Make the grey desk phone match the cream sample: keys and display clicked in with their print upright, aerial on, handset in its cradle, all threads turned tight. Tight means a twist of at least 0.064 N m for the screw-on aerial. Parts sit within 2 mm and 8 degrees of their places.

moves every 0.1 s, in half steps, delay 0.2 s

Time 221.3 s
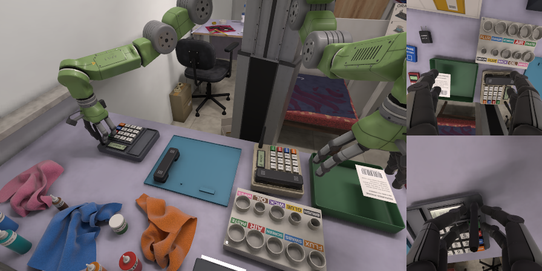C543 R403631394500600500412500547024t519480647i518520647m482520647r482481646e464556440 L583592316500600500403500523126t518574647i518426647m482426647r482574647e585553389

Rt500503500i500497500m500497500r500502500
Rt500505500i500495500m500495500r500504500
Rt500505500i500495500m500495500r500505500
R501498501t500505500i500495500m500495500r500505500
Rt500505500i500495500m500495500r500505500
Rt499500500i500499500m500495500r500505500
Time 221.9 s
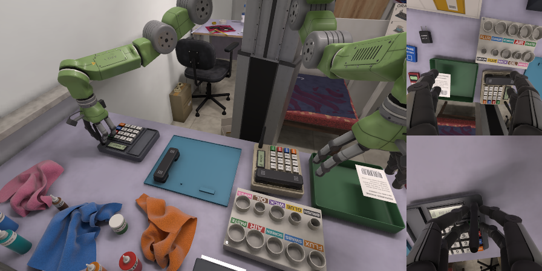C543 R403631394500600500411500546016t519484647i518516647m482516647r482484646e464556440 L583592316500600500403500523126t518574647i518426647m482426647r482574647e585553389

Rm500495500r500505500
Rt500499499m500495500r500505500
Rm500495500r500505500
Rm500495500r500505500
Rt500506498i500491497m500493497r500506497
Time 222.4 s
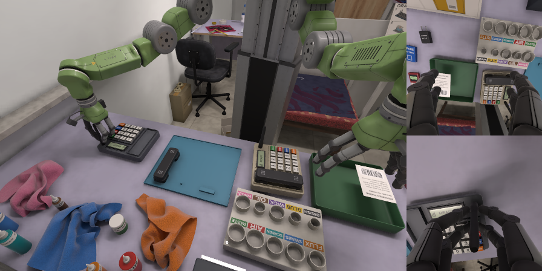C543 R403631394500600500411500546015t518485647i518515647m482509647r482491647e464556440 L583592316500600500403500523126t518574647i518426647m482426647r482574647e585553389

Rt500515494i500478490m500481489r500519489
Rt500523489i500467481m500470479r500529480
Rt500523488i500465479m500469478r500531479
R503498500500508500500t500523488m500469479
R506498497500546500500
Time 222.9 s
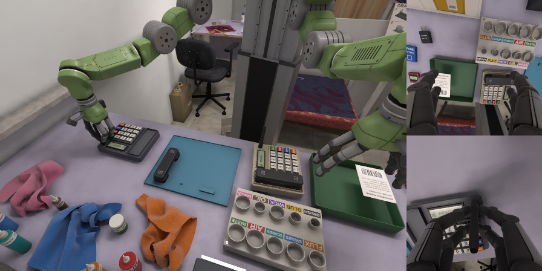C543 R403631394500600500411500546010t518487646i518513646m482504645r482495645e464556440 L583592316500600500403500523126t518574647i518426647m482426647r482574647e585553389

R511498494500586500500
R512498490500610500500
R511498486500618500500
R507498484500620500500
R504498484501620501500
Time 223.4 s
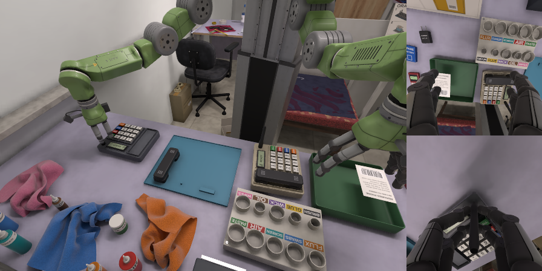C543 R404631392500600500444500583009t518488646i518513646m482504645r482495645e464558440 L583592316500600500403500523126t518574647i518426647m482426647r482574647e585553389

R498498484501620501500
R495498485499618501500
R493498487499618501500
R490498490500620500500
R486498492500620500500
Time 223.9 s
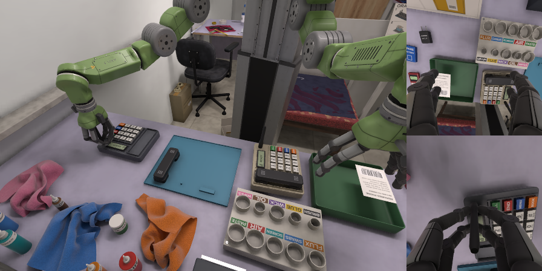C543 R404631387500600500553500585009t518488646i518513646m482504645r482495645e463557437 L583592316500600500403500523126t518574647i518426647m482426647r482574647e585553389

R486498495500620500500
R484498499500620500500
R483498503500618500500
R485498507500618500500
R486498509500618500500
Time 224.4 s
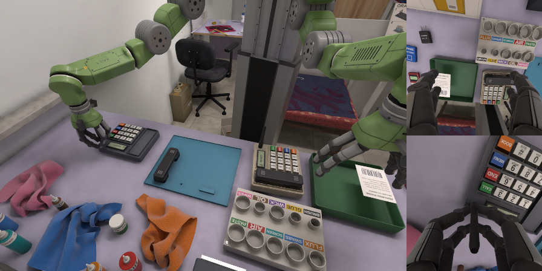C543 R400631385500600500600500495009t518488646i518513646m482504645r482495645e459554434 L583592316500600500403500523126t518574647i518426647m482426647r482574647e585553389

R488498513500620500500
R491498516500620500500
R493498519500620500500
R498498520501618501500
R501498520501618501500
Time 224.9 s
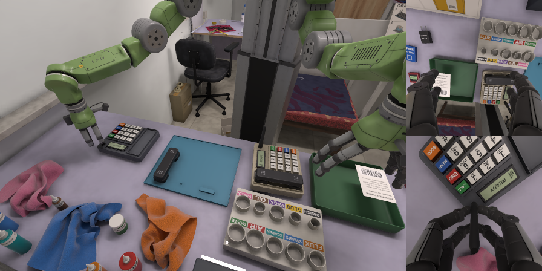C543 R396631388500600500546500411009t518488646i518513646m482504645r482495645e456553434 L583592316500600500403500523126t518574647i518426647m482426647r482574647e585553389

R506498520500618500500
R509498520500620500500
R512498517500620500500
R515498514500618500500
R516498512500610500500
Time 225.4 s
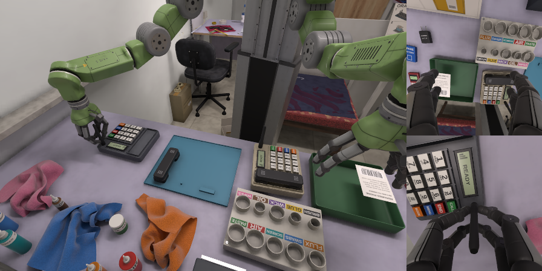C543 R397631392500600500455500411009t518488646i518513646m482504645r482495645e458557437 L583592316500600500403500523126t518574647i518426647m482426647r482574647e585553389

R512498508500572500500
R504498504500532500500
hold
hold
Ri499467481
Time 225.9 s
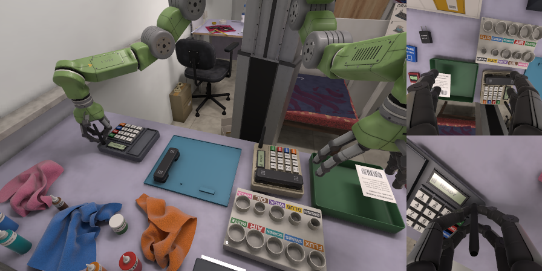C543 R399631394500600500407500464009t517488646i518512646m482504645r482495645e461561440 L583592316500600500403500523126t518574647i518426647m482426647r482574647e585553389

hold
Rt501512494i499482492m500483491r500517491
R500496503t499500500i500499500m500499500r500501500
Rt500499500i500501500m500501500r500499500
Rt500499500i500501500m500501500r500499500
Rt501499499i500502499m500501499r500499499
Rt500498499i500502499m500502499r500498499
R503482500t501491500i500509500m500513500r500488500
R503456500t501486501i500513501m500519501r500482501
